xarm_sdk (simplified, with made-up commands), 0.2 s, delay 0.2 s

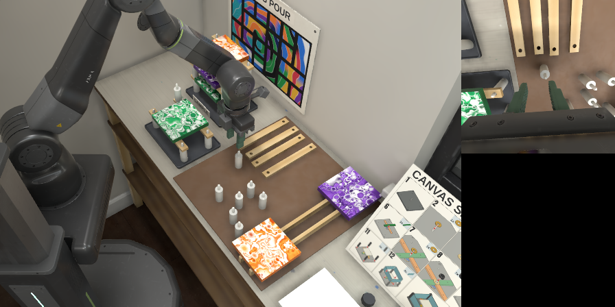R 233 -474 918, 0 0 -100, -81 -59 0, 36. Base. Camera -627 -461 1919, 63 0 -78, 0 -100 0
arm.set_servo_cartesian([232.8, -474.1, 918.1, -179.9, -0.1, -53.9])
arm.set_gripper_position(279)
base.move(0.0, 0.0, 0.0)

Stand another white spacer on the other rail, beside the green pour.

arm.set_servo_cartesian([220.0, -484.9, 873.5, -180.2, -0.1, -53.9])
base.move(-0.3, 0.1, 0.0)
